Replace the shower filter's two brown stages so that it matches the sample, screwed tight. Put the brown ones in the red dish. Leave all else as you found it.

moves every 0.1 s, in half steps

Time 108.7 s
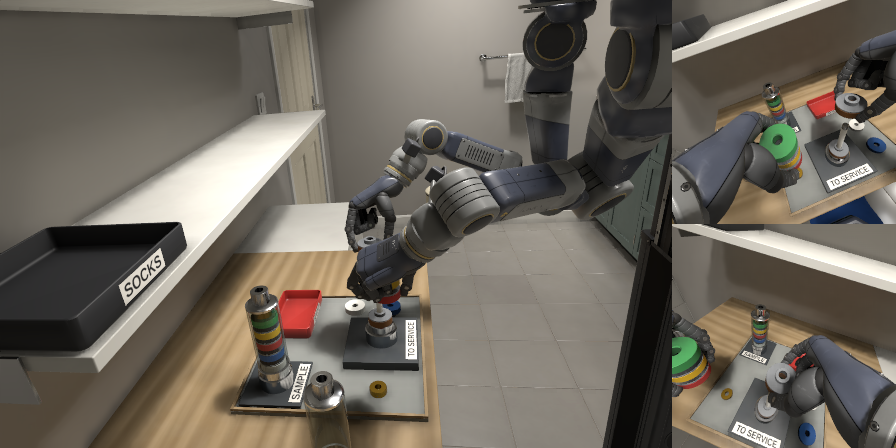C524 R509595439494591458401500514026t516518624i518573626m506545563r490543556l478542550e604588472 L513598403505593537599500486041t515483624i523427625m505426625r490457556l478458551e600566418

R448534546504512498500t504533490i502468489 Lt501477495i499510498m501512496
R444546548504518498500t501530492i504471491
R446554546504520498500t498527493i504475493
R448558544506522500500t497525494i504476494
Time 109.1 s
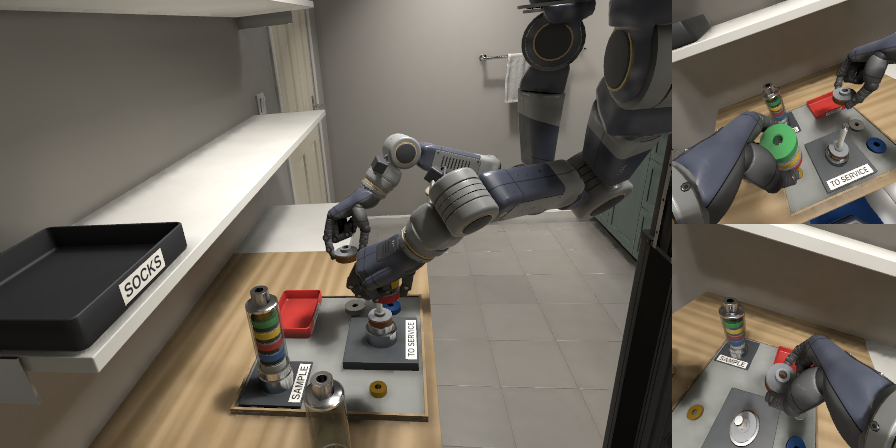C524 R495605451491592462403501525027t521517624i514573625m506545563r490543556l478542550e598587475 L513599403505593537599500486041t515483624i523427625m507426625r490457556l478458551e600566418

R446558544506522500500i503477494e472496518
R446558544506522498500t498525494i504476493
R446558548506522498500t499527494i504474493
R446558544506522500500t500529492i505472491
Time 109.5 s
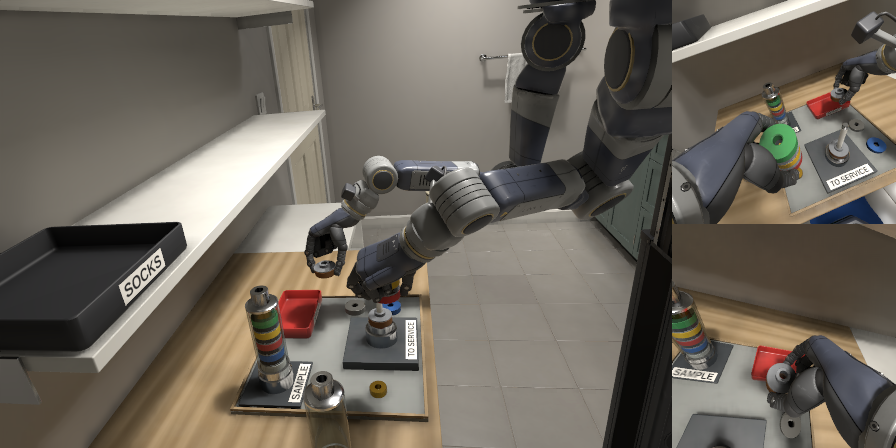C524 R482619461487594467409502541027t517517624i515574625m506545563r490543556l478542550e590586478 L513598403505593537599500486041t515483624i524427625m507426625r490457556l478458551e600566418

R446558544506522500500t501532491i504469490
R448558544506522498500t502534490i504467489
R448556542506522498500t503537488i504464487
R454546536506520500500i505465487
